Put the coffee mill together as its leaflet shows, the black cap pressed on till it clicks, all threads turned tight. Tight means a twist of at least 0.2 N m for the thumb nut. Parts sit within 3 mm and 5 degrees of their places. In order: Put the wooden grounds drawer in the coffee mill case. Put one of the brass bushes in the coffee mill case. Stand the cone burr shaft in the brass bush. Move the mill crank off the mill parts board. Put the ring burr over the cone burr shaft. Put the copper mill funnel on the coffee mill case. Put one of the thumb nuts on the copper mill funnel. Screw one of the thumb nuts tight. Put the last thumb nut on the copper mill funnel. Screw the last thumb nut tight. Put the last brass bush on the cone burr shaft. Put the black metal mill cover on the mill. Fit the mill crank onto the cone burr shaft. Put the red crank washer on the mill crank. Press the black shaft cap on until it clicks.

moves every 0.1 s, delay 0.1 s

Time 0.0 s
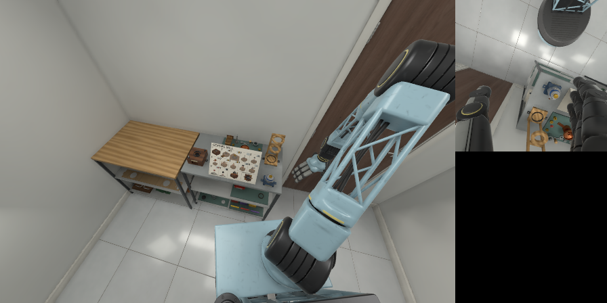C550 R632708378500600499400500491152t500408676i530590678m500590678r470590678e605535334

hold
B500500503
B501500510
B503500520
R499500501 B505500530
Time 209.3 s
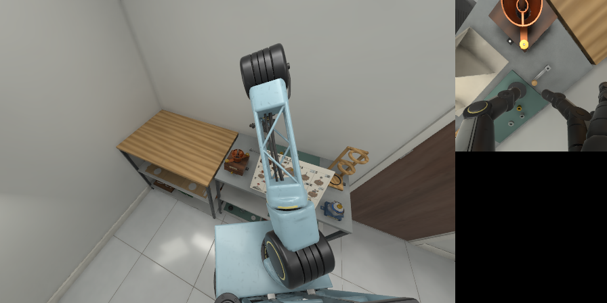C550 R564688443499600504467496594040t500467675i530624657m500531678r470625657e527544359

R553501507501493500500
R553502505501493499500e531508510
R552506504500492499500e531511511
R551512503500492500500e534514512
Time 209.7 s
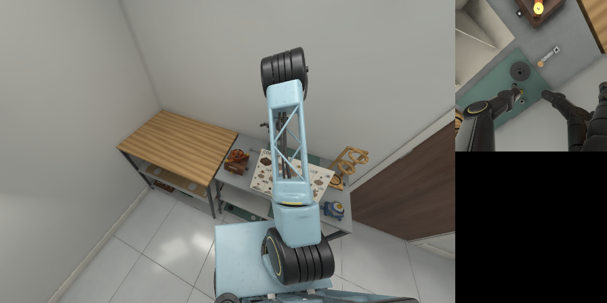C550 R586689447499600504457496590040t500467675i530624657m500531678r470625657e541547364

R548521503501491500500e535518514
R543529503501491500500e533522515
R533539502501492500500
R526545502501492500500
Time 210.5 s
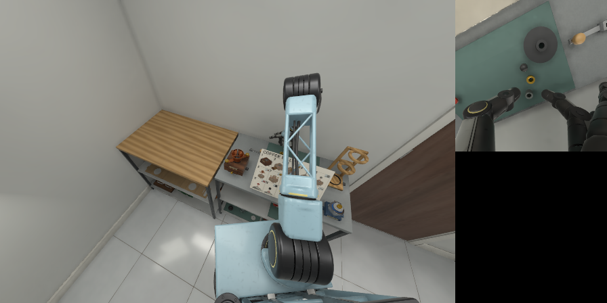C550 R612719448498600503437496577040t500467675i530624657m500531678r470625657e566568377

R500516499e500511505
R499508500e500505502
R500502500501500500500e500501500
hold
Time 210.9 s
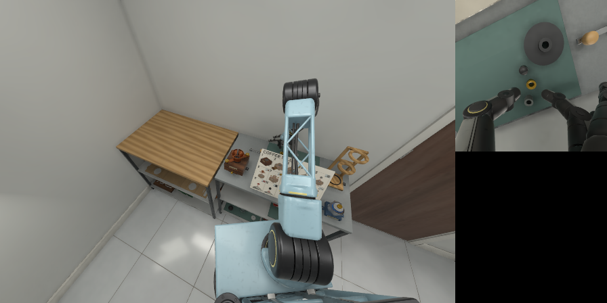C550 R612725448498600503435496576040t500467675i530624657m500531678r470625657e568574379

R500499500
hold
hold
hold
R499502500
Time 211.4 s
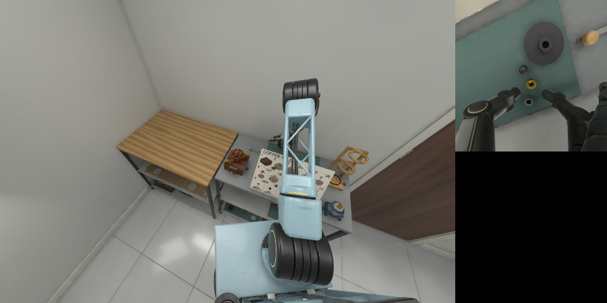C550 R612725448497600503435496576040t500467675i530624657m500531678r470625657e567573379

R499505500
R498512500
R497517500
R498519500
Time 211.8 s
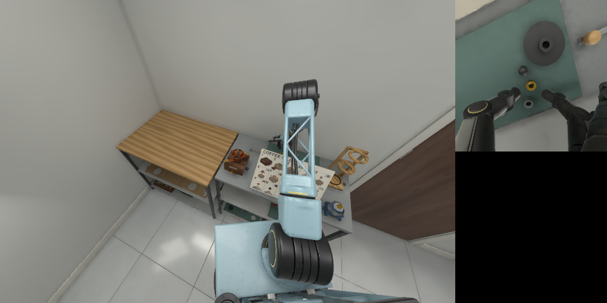C550 R612728448497600503435496576040t500467675i530624657m500531678r470625657e568575380

R499518500
R500512500
R500506500
hold
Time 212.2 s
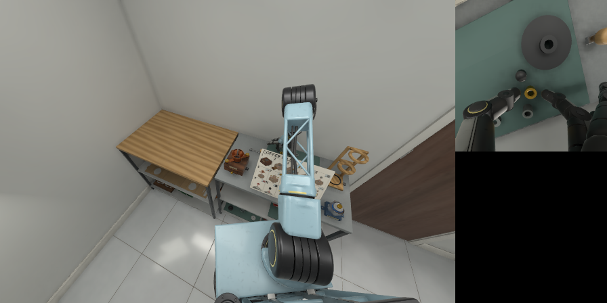C550 R611735448497600503435496576040t500467675i530624657m500531678r470625657e569580382

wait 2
Rt500503500m500497500
Rt500506500m500493500
Rt500509500m500490500
Rt500501500m500499500
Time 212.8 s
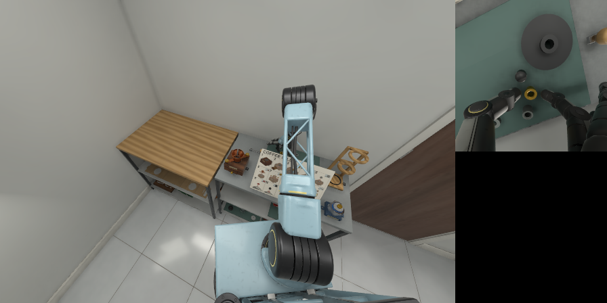C550 R611735448497600503435496576035t500469675i530624657m500528678r470625657e569580382

Rt500503499i500498502m500495498r500498502
Rt500500501i500501500m500499500r500501500
Rt500504501m500496501
hold
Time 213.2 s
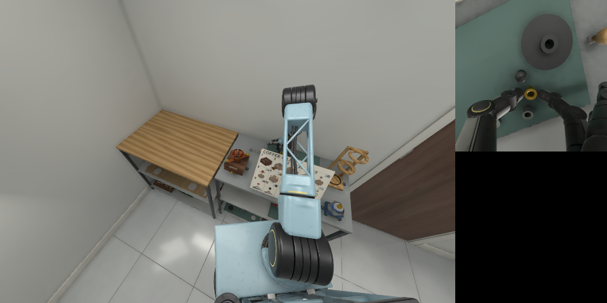C550 R611735448497600503435496576025t500474676i530625657m500522677r470625657e569580382

Rt500505500m500496500
Rt500503499m500496498r500499500
Rt500506497i500498502m500491496r500497503
Rt500508496i500493506m500486494r500493506
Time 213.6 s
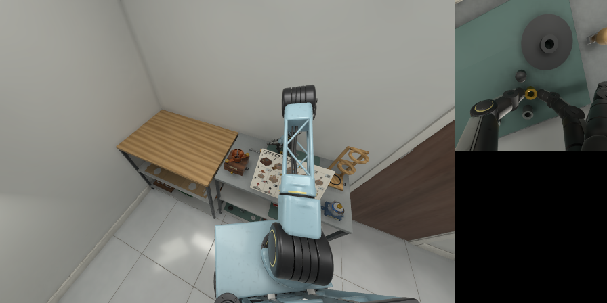C550 R611735448497600503435496576021t500476676i530623658m500521678r470622659e569580382

Rt500508497i500490508r500492506
Rt500509497i500490508m500486495r500491507
Ri500492506r500492506
Ri500494504r500492505
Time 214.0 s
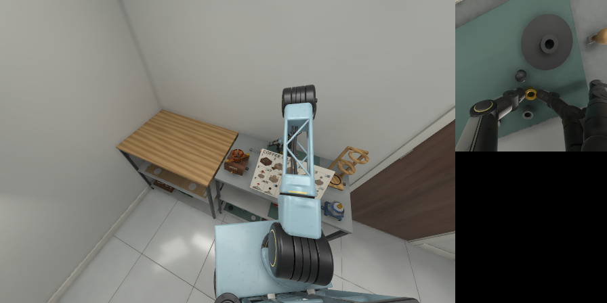C550 R611735448497600503435496576019t500477675i530613667m500520677r470613667e569580382

Rr500496503
R500498500
R500495500i500496502r500497502
R500486500i500495503r500499500
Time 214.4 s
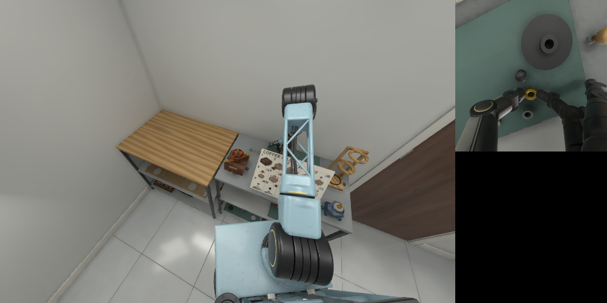C550 R611735448497600503435496576019t500477675i530608670m500519677r470609670e569580382

R498474499
R494461499i500495503r500499500
R488453499r500495503e482468488
R479452499r500493504
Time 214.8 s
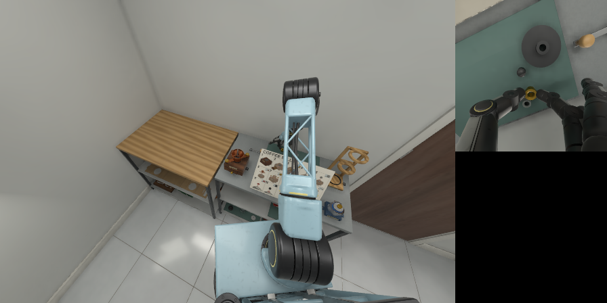C550 R610722448497600504435495576019t500477675i530602673m500519677r470606671e567572379

R468456500499499500500
R460464499
R453473499
R449480498r500498501e465482488
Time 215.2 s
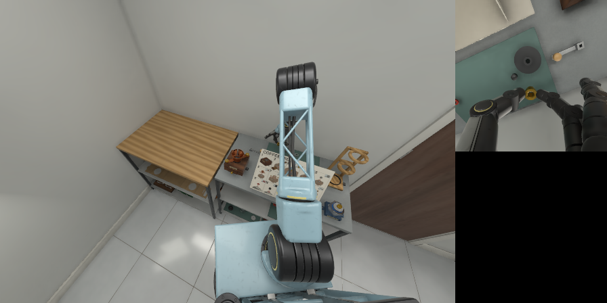C550 R595705448498600504435495576019t500477675i530601674m500519677r470600674e556558372

R447485497499499500500e464485489
R446487496e466486489
R446488494500499500500e468486487
R447489490e469486485
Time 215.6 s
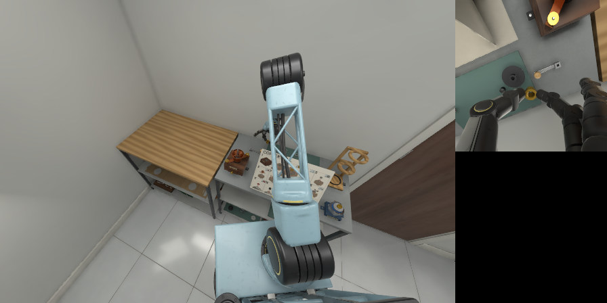C550 R573699446498600503434496575019t500477675i530601674m500519677r470598675e542551367

R448487487e470485483
R449487483e472484481
R451488479e474483479
R452488476499499500500e475483477
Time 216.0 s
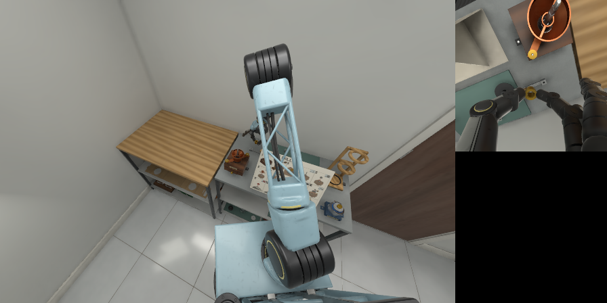C550 R550694440498600504434496575019t500477675i530601674m500519677r470598675e529544359

R452488475e475483476
R454489475e477484475
R457489475e479486476
R463491479e482488479
